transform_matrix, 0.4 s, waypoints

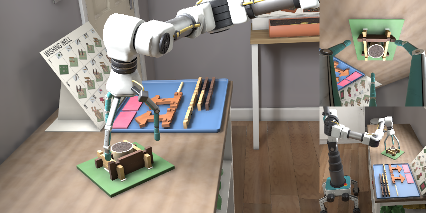R 634 -23 886, 17 -17 -97, 95 28 12, 152, tips 0 -83 200, 71 42 199, -71 41 200. Base. Camera 315 948 1383, 20 -90 -38, -98 -18 -10
matrix: -0.252 0.953 0.167 0.634 0.946 0.279 -0.166 -0.023 -0.205 0.116 -0.972 0.886; gripper: 0.152; thumb: 0.000 -0.083 0.200; index: 0.071 0.042 0.199; middle: -0.071 0.041 0.200
base: 0.000 0.000 0.000

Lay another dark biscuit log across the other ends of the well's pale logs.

matrix: -0.406 0.893 0.195 0.603 0.891 0.434 -0.133 -0.116 -0.204 0.120 -0.972 0.902; gripper: 0.138; thumb: 0.000 -0.076 0.201; index: 0.062 0.036 0.201; middle: -0.062 0.037 0.201
